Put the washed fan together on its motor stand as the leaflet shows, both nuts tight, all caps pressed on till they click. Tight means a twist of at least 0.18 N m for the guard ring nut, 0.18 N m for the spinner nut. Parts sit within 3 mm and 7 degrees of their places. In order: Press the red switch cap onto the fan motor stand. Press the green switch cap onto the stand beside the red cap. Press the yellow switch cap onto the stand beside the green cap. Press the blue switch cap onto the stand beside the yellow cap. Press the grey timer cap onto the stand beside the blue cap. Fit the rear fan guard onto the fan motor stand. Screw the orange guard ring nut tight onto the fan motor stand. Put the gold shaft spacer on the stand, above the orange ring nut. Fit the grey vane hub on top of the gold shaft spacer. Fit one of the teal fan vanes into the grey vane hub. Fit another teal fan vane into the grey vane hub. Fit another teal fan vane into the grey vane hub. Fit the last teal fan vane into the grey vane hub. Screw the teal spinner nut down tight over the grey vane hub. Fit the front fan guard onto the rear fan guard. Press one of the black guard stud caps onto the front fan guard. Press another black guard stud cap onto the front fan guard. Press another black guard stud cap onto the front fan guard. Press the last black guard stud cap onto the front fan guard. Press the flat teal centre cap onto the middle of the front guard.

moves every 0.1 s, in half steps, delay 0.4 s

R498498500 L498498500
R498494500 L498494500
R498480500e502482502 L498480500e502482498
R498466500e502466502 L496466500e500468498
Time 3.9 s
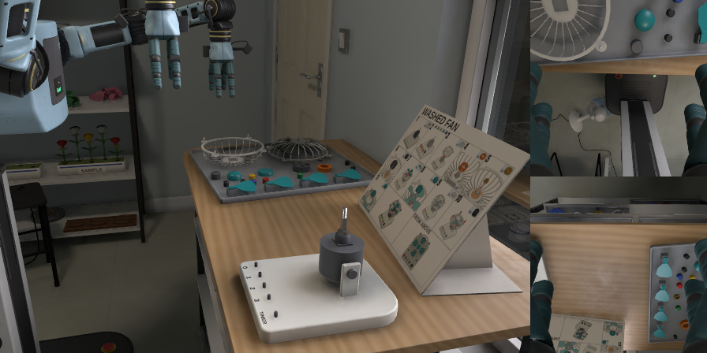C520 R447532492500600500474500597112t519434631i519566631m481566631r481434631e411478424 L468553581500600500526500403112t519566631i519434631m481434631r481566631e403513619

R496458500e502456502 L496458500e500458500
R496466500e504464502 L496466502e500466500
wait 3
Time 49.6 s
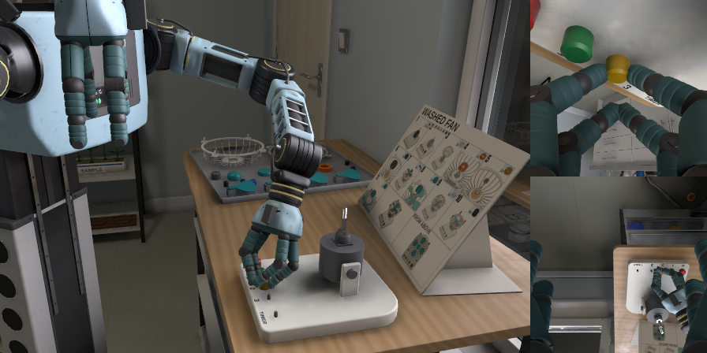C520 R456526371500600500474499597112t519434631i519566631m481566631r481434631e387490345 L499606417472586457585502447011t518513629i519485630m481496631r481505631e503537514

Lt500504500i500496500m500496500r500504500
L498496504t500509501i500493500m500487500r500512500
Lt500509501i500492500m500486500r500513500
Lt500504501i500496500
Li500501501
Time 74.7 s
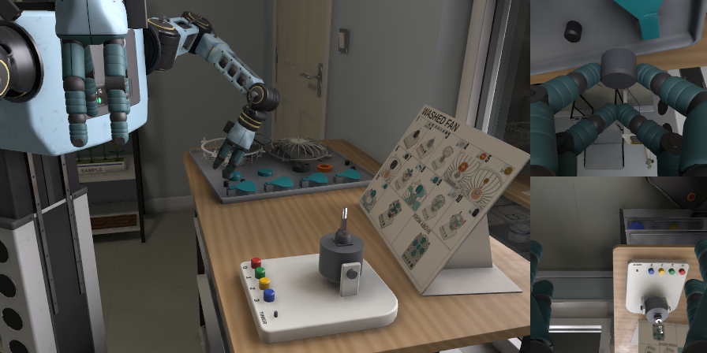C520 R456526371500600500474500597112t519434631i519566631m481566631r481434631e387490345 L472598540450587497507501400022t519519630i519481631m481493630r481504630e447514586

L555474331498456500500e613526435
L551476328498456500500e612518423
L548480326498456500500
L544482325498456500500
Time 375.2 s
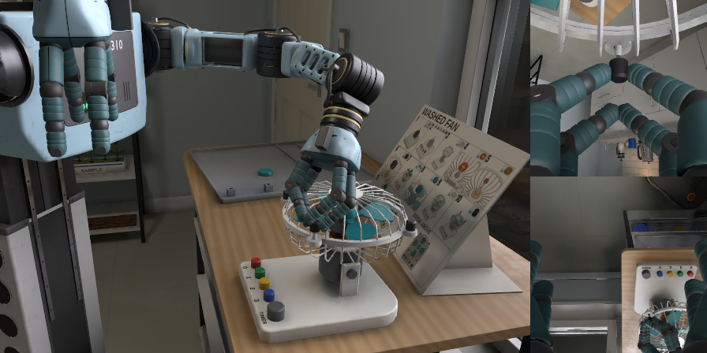C520 R454526364500600500476500597112t519434631i519566631m481566631r481434631e385491339 L517568400470581450584498446009t519513630i519488630m481494630r481506630e506520499

hold
hold
hold
hold
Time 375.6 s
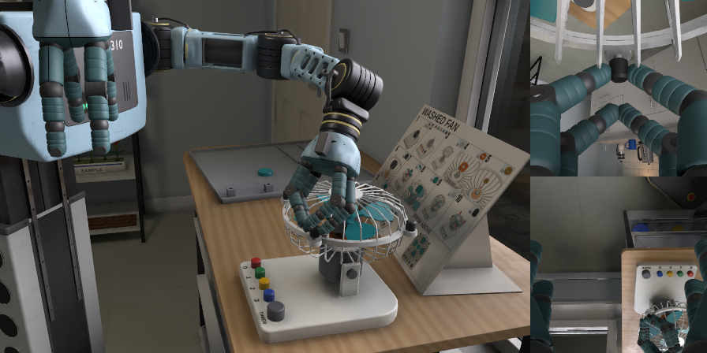C520 R454526364500600500476500597112t519434631i519566631m481566631r481434631e385491339 L517570400470581450584497446009t519513630i519488630m481494630r481506630e506521499

L500498504
L499498506
hold
hold
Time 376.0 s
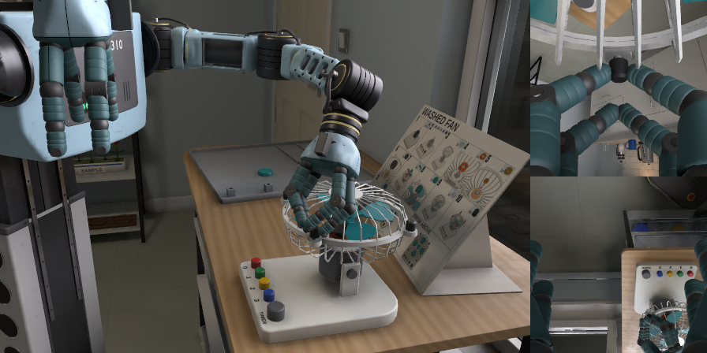C520 R454526364500600500476500597112t519434631i519566631m481566631r481434631e385491339 L517571400470581450584497446009t519513630i519488630m481494630r481506630e506521499

hold
L500502504t500489496i500518492m500516492r500484492
L500504504t500480490i500530482m500528481r500472481
L500508504t500473485i500539472m500536471r500464471
L498512504t500473484i500539471m500536470r500464470
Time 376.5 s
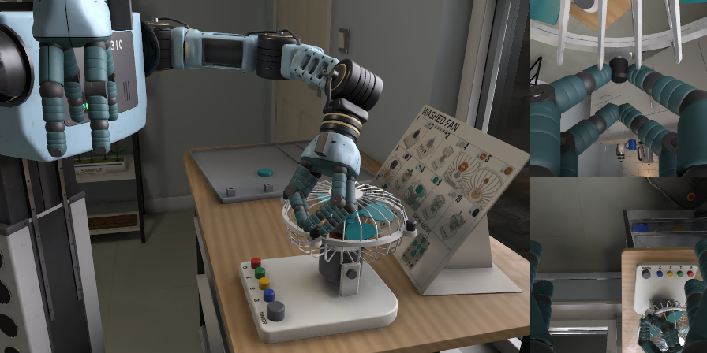C520 R454526364500600500476500597112t519434631i519566631m481566631r481434631e385491339 L517570400470581450584497446009t519513630i519488630m481494630r481506630e506521499

L498514504
L498516504
L498516502t500475485
L498514502
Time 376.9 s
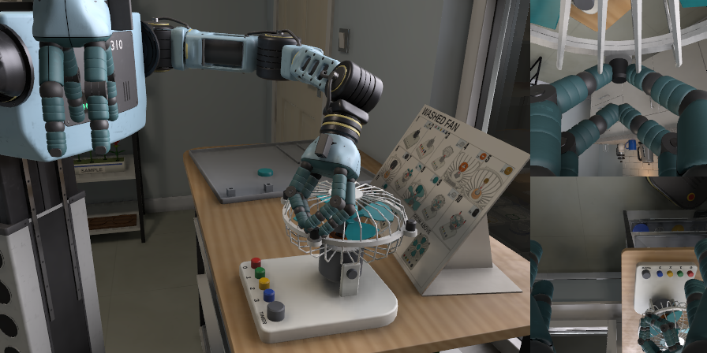C520 R454526364500600500476500597112t519434631i519566631m481566631r481434631e385491339 L517571400470581450584497446007t519512630i519489630m481495630r481505630e506521499

L498502502
L498492502
L498490502
hold
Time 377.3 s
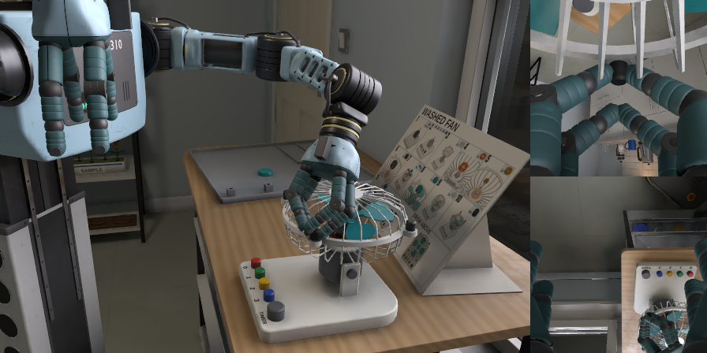C520 R454526364500600500476500597112t519434631i519566631m481566631r481434631e385491339 L517572400471581450584497446006t518511629i519489630m481495630r481505629e506522499

hold
L498492504498500500500
hold
hold
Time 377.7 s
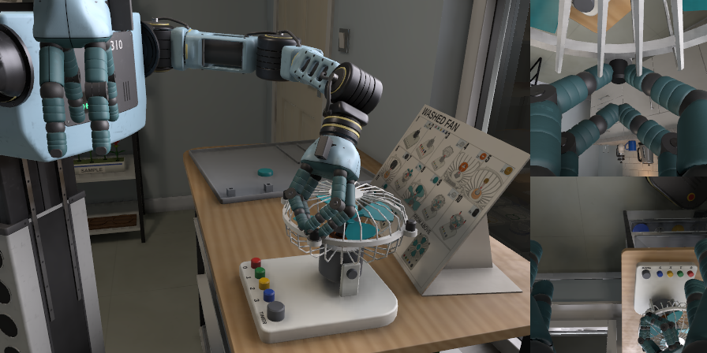C520 R454526364500600500476499597112t519434631i519566631m481566631r481434631e385491339 L517572400470582450584497446006t519511629i519489630m481495630r481505629e506522499

Lt500481490i500532479m500529479r500471479
Lt500493498i500512495m500511495r500489495
Lt500501500i500499500m500499500r500501500
Lt500503500i500497500m500497500r500503500
Lt500504499i500496499m500495499r500505499
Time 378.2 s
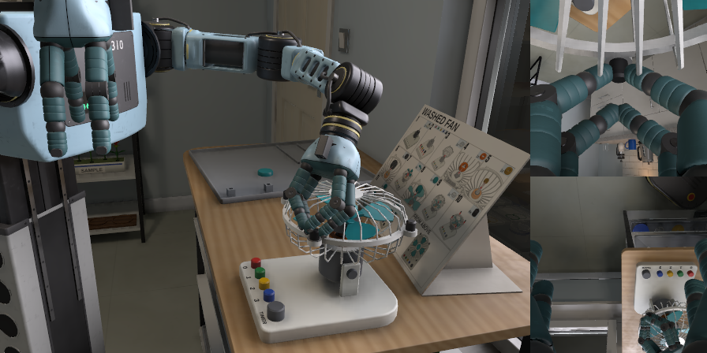C520 R454526364500600500476500597112t519434631i519566631m481566631r481434631e384491339 L517571400470581450584497446006t519511629i519489630m481495630r481505630e506522500

Lt500516500i500485499m500482500r500518500
Lt500516501i500487500m500482501r500518501
Lt500509501i500490501m500485501r500515501
Lm500492501r500508501
hold
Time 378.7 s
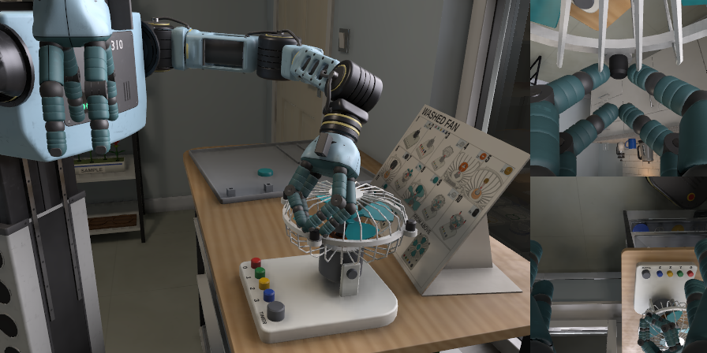C520 R454526364500600500476500597112t519434631i519566631m481566631r481434631e384491339 L517571400470581449584497446013t519515630i519485631m481492630r481508630e506521500

L498496502
L498472502
L500446504m500499500r500501500
L500426518502498500500
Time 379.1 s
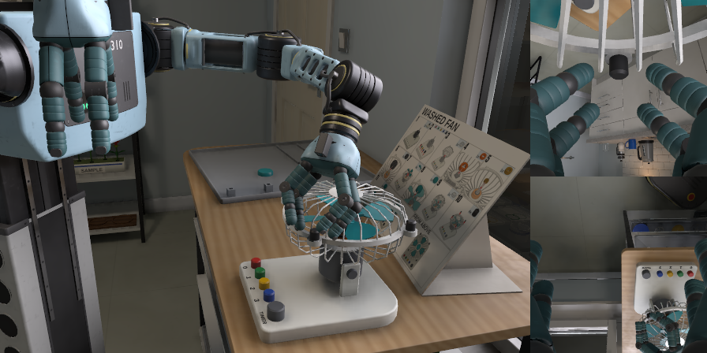C520 R454526364500600500476500597112t519434631i519566631m481566631r481434631e385491339 L517571400470581450584497446038t519527631i519473631m481475631r481525631e506521500

L500422538502496498500
L500434578506492497500
L500452617509490495500
L503472651513486493500e494464636
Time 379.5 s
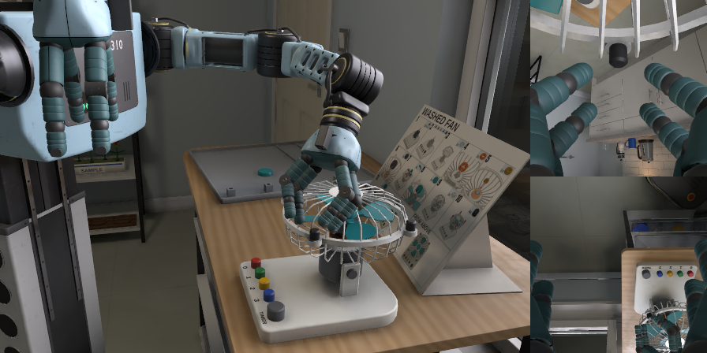C520 R454526364500600500476500597112t519434631i519566631m481566631r481434631e385491339 L517567400470581450584497446038t519527631i519473631m481474631r481526631e506520500

L503486669515484493500
L502498677517484494500
L502506679519484496500
L502510679519484496500
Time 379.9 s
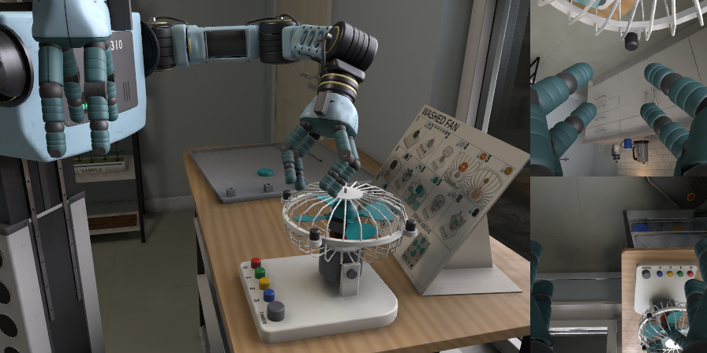C520 R454526364500600501476499597112t519434631i519566631m481566631r481434631e385491339 L518557411475583451586497449038t519527631i519473631m481473631r481527631e507514509

L502514679519482496500
L500516679519482496500
L498520679519482496500
L496524677519484496500
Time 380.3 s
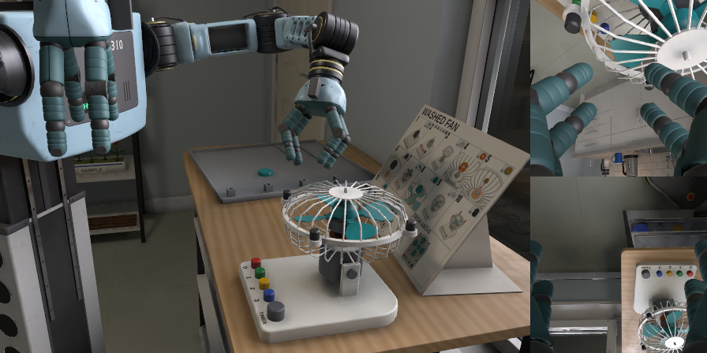C520 R454526364500600501476499597112t519434631i519566631m481566631r481434631e384491339 L519556437482588455590496457038t519527631i519473631m481473631r481527631e504511532

L492528676519484496500
L489534674520484498500
L485540673520482498500
L481546671520482498500
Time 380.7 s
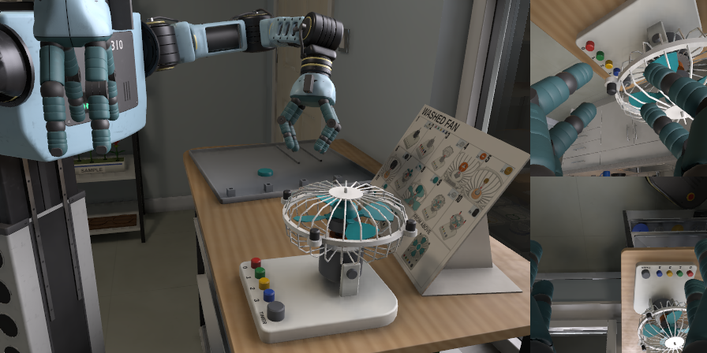C520 R454526364500600501476499597112t519434631i519566631m481566631r481434631e385491339 L520559464489592461594497466038t519527631i519473631m481473631r481527631e493512552

L477552669518482498500
L471560666518482498500
L468564664518484500500e379524542
L464570661520484500500e384524533
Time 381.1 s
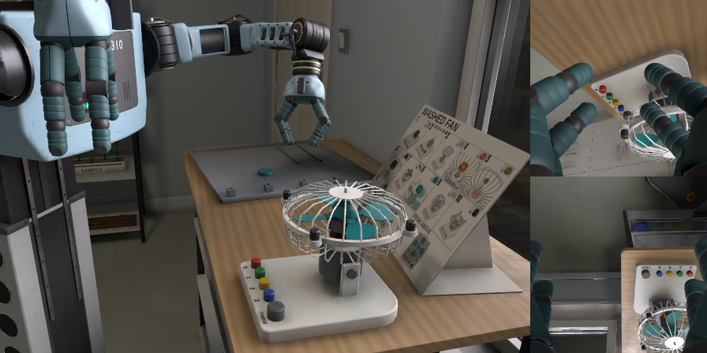C520 R454526364500600501476499597112t519434631i519566631m481566631r481434631e385491339 L519564490494595469597497475038t519527631i519473631m481473631r481527631e478516567

L462572659520484500500
L460574657520482500500
L458576659518482500500
L458576659518484500500e411502503
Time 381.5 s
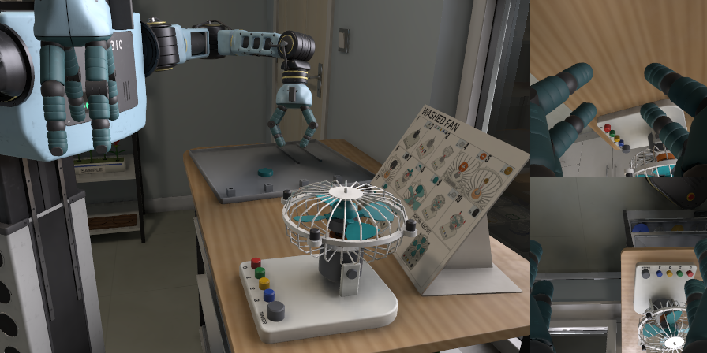C520 R454526364500600500476500597112t519434631i519566631m481566631r481434631e385491339 L515573516498597476599498484038t519527631i519473631m481473631r481527631e460519577

L458576659518484500500e420500500
L458576657518484502500e434502497
L458578657518484502500e446498497
L459574649518484502500e462498496
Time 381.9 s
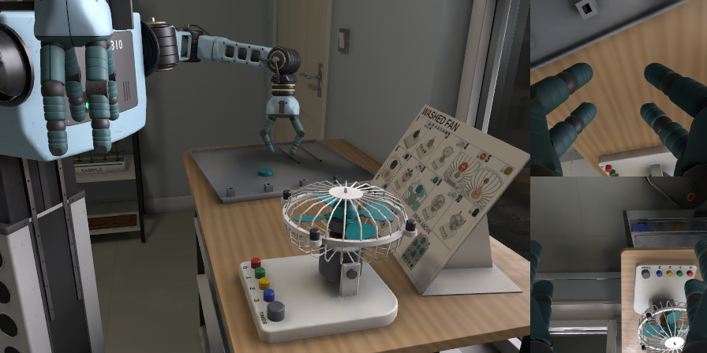C520 R454526364500600500476500597112t519434631i519566631m481566631r481434631e385491339 L510584539500599484600499493038t519527631i519473631m481473631r481527631e443522580

L465570633518486502500e476498498
L472562604514488501500
L479554574510492501500
L486536543
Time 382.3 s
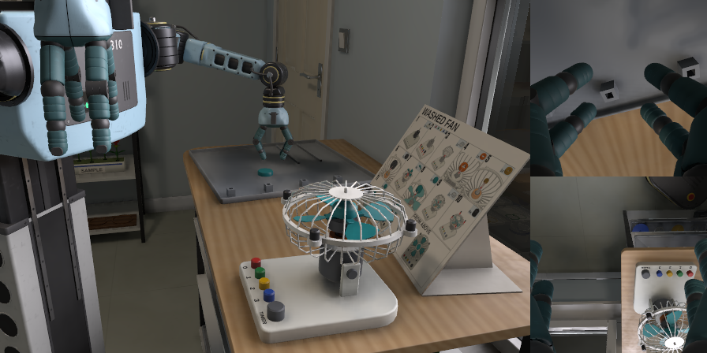C520 R454526364500600500476500597112t519434631i519566631m481566631r481434631e385491339 L505596562500600492600500501038t519527631i519473631m481473631r481527631e432522580

L492520521
hold
hold
hold
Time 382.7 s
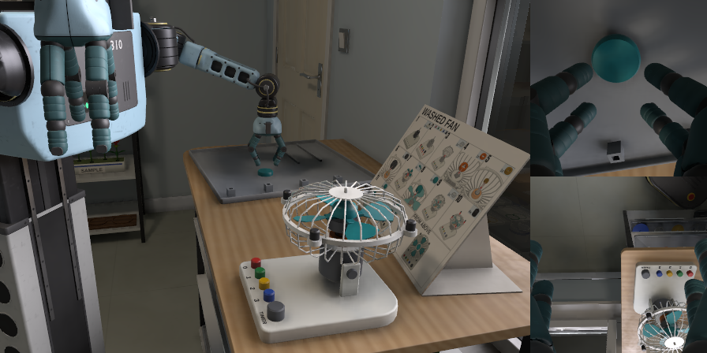C520 R454526365500600500476500597112t519434631i519566631m481566631r481434631e385491339 L501605578500600498600500507038t519527631i519473631m481473631r481527631e430522580

hold
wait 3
L498498498
hold
hold
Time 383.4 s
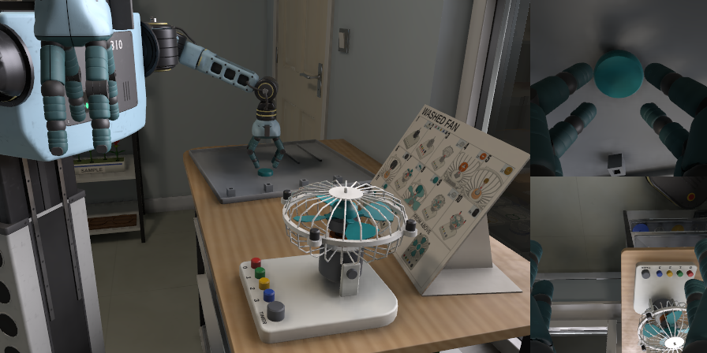C520 R454526364500600500476500597112t519434631i519566631m481566631r481434631e385491339 L500607580500600499600500507038t519527631i519473631m481473631r481527631e430522580

hold
L498518502
L497536506
L497536506
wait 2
L498502500
hold
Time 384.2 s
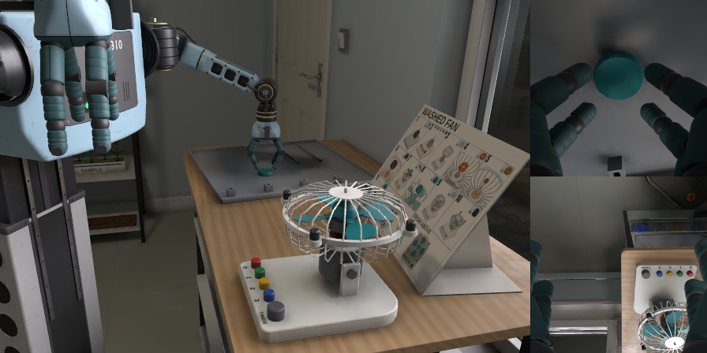C520 R454526364500600500476500597112t519434631i519566631m481566631r481434631e385491339 L500609580500600499600500507038t519527631i519473631m481473631r481527631e431522580

hold
Lt500496501i500505500m500505500r500495500
hold
Lt500495500i500505500m500506500r500495500
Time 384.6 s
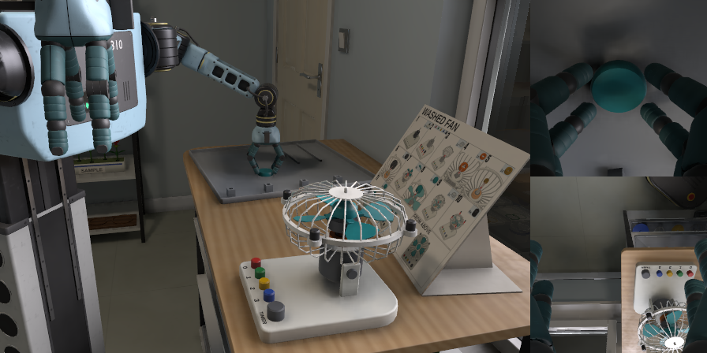C520 R454526364500600500476500597112t519434631i519566631m481566631r481434631e385491339 L500612580500600499600500507038t519527631i519473631m481473631r481527631e432522580

Lt500494500i500505500m500506500r500495500
Lt499494500i500505500m500505500r500495500
Lt500495500i500505500m500501500r500499500
Lt500497498i500506498m500506498r500494498
Lt500495498i500509497m500510497r500491497
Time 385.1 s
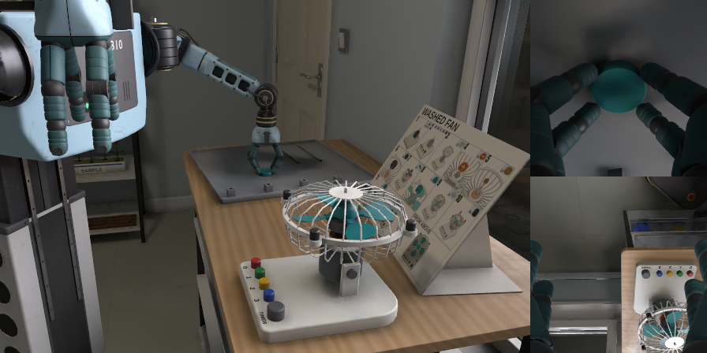C520 R454526364500600500476500597112t519434631i519566631m481566631r481434631e385491339 L500612580500600499600500507030t519523631i519477631m481477631r481523631e432522580

hold
hold
L498496500t500495498m500509497r500492498
L500490498
L503474488502502500500t500495499e490502499
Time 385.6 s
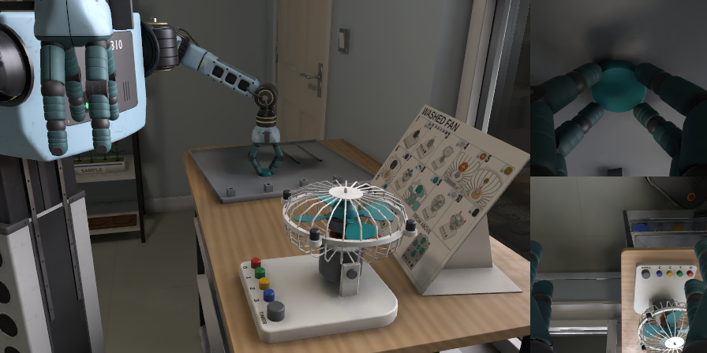C520 R454526364500600500476500597112t519434631i519566631m481566631r481434631e385491339 L500612580500600500600500507023t519519631i519480631m481480631r481520631e432522580

L507456471502506500500t500495499i500508498m500508498r500491498
L513436435500514500500t499494499i500509497m500510497r500490497
L520424401500522500500t499494498i500510496m500511496r500489496
L525416372500528500500t499493497i500512495m500512495r500488495e522492502
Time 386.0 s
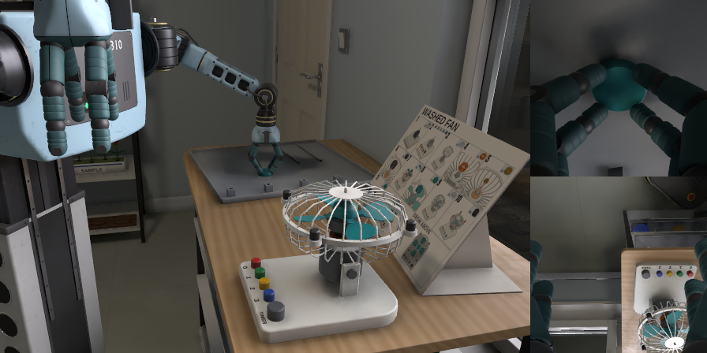C520 R454526364500600500476500597112t519434631i519566631m481566631r481434631e385491339 L500611580500600499600500507018t519517630i519483630m481483630r481518630e432522580

L529414354500532500500t500492497i500513495m500514495r500486495e536498504
L531412346500532500500t500491497i500514495m500515494r500485494e558504502
L532412344498534500500i500515494m500516493r500484493
L532412342498534500500t499490496i500517493m500517493r500483493
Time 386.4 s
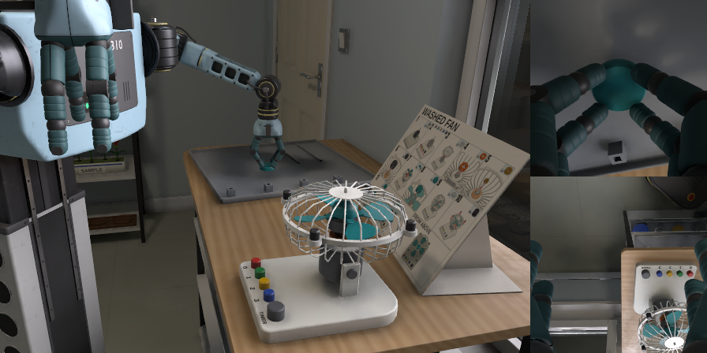C520 R454526365500600500476500597112t519434631i519566631m481566631r481434631e385491339 L502604573500600500600500502018t519517630i519483630m481483631r481517631e431521580

L532412342498536502500t499489496i500518493m500518492r500482492
L532414338498536502500t499488495i500519492m500520491r500480491
L532418336498536502500t499487495i500520491m500521491r500479491
L533424334498536500500
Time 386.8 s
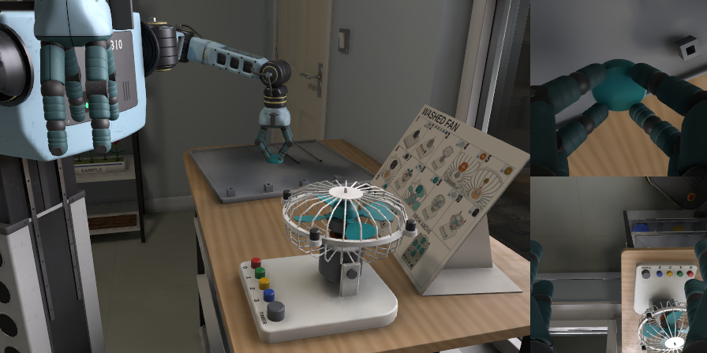C520 R454526364500600500476500597112t519434631i519566631m481566631r481434631e385490339 L507591551500600501599500485017t519516630i519483630m481484630r481517631e438521580

L533428332498536500500
L533436330498536500500
L533442326498538500500e649466396
L534448324498538500500e641460379
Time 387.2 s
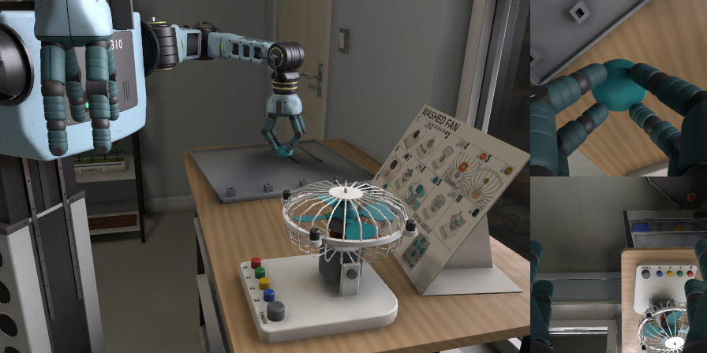C520 R454526364500600500476500597112t519434631i519566631m481566631r481434631e385490339 L512578527500600500595500467017t519516630i519483630m481484630r481517631e456520578

L536454323498538500500
L534462322498538500500
L534468320498538500500
L534474318498538498500
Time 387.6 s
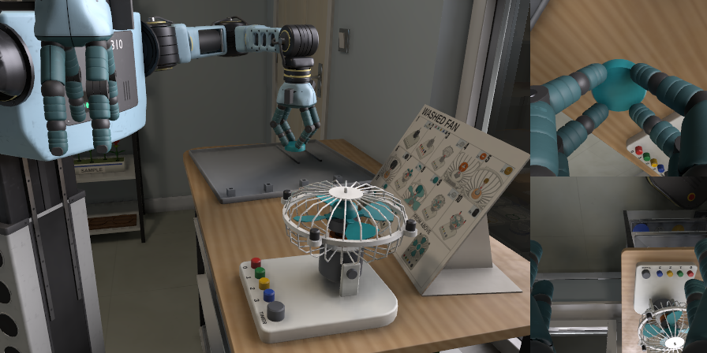C520 R454526364500600500476500597112t519434631i519566631m481566631r481434631e385490339 L518568502500600500587500450017t519516630i519483630m481484630r481517631e478516567

L534478318498540498500
L536480319498540498500
L536482321498540498500
L533486330496536498500
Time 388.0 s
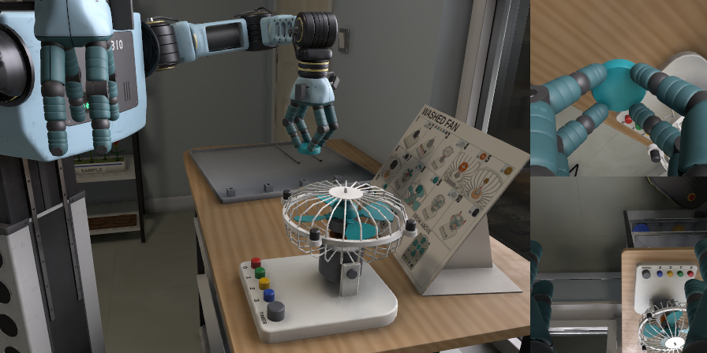C520 R454526364500600500476500597112t519434631i519566631m481566631r481434631e385491339 L523561476499600501575501434017t519516630i519483630m481484630r481517631e497510547

L529492346496532498500
L522504382496526498500
L514514419
L506514456498510498500
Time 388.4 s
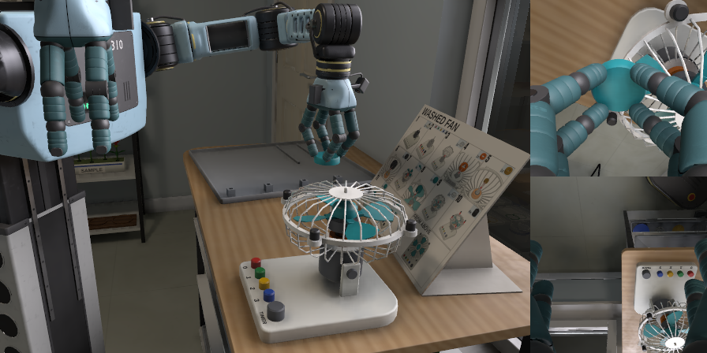C520 R454526364500600500476500597112t519434631i519566631m481566631r481434631e385491339 L529558448499600501560502420017t519516630i519483630m481484630r481517631e506508520

L504510482
hold
hold
L500500502498500498500
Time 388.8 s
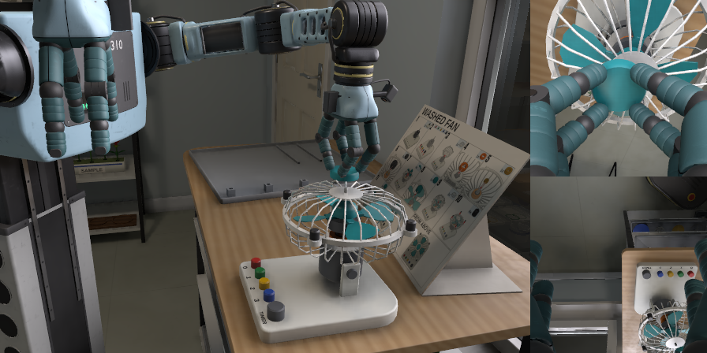C520 R454526364500600500476500597112t519434631i519566631m481566631r481434631e385491339 L533558428499600501547501412017t519516630i519483630m481484630r481517631e505508499

hold
hold
hold
hold
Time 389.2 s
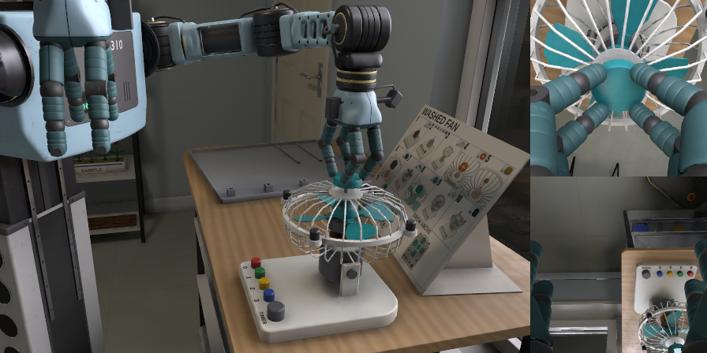C520 R454526364500600500476500597112t519434631i519566631m481566631r481434631e385491339 L534559425500600501546501411017t519516630i519483630m481484630r481517631e504509496

hold
hold
L497498506
hold
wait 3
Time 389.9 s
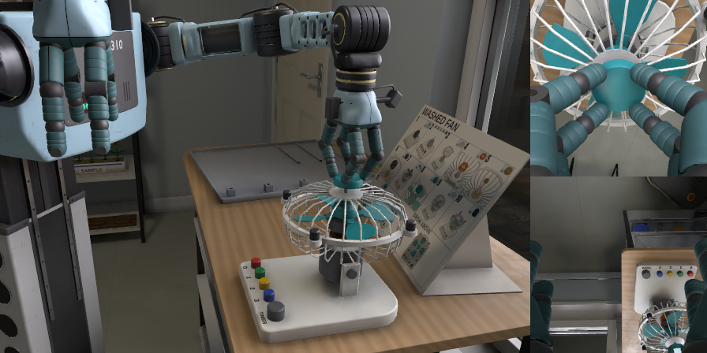C520 R454526364500600500476500597112t519434631i519566631m481566631r481434631e385491339 L534559425500600500546500411017t519516630i519483630m481484630r481517631e505509496

L498502504498500502500
L496506504
L495508506
L498510504
L498512504
L500512504
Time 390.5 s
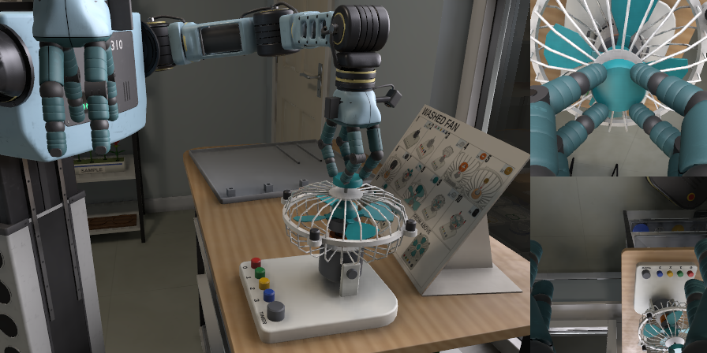C520 R454526364500600500476500597112t519434631i519566631m481566631r481434631e385491339 L534559426500600500546500411017t519516630i519483630m481484630r481517631e505509497

L498510504
hold
hold
hold
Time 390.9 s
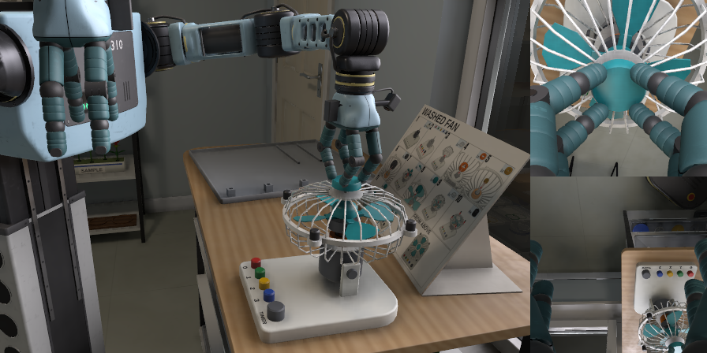C520 R454526364500600500476500597112t519434631i519566631m481566631r481434631e385491339 L534561426499600499546499411017t519516630i519483630m481484630r481517631e505510497

hold
L500502504t499480491i500530484m500531483r500469483
L500504504t499474486i500538475m500538474r500461474
L500508504t499474485i500539474m500539473
